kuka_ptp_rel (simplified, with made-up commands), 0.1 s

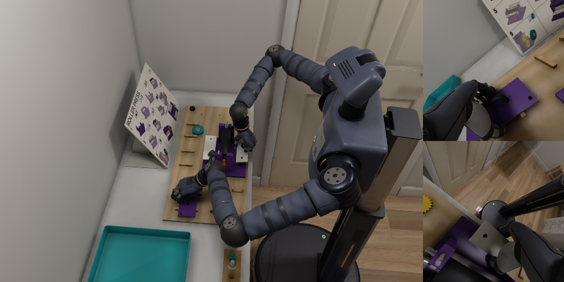R joints 80 47 -104 115 88 -77 -119, 405 -180 882, 40 11 -91, -91 -9 -41, 14, tips 15 30 124, 24 61 125, 6 57 123, -10 43 55, -22 42 51. L joints 65 26 -93 93 28 -72 87, 571 70 836, 0 0 -100, -99 -11 0, 66, tips 15 -7 124, 21 -88 125, 4 -88 125, -13 -88 121, -28 -84 109. Torso joints 736. Base. Camera 293 947 2147, 14 -67 -73, -98 -20 0

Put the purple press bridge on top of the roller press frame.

R: PTP_REL {A1 -0.61, A2 1.88, A3 0.07, A4 1.67, A5 -2.43, A6 2.40, A7 -0.56}
R: GRIP(0.2)
L: GRIP(51.0)
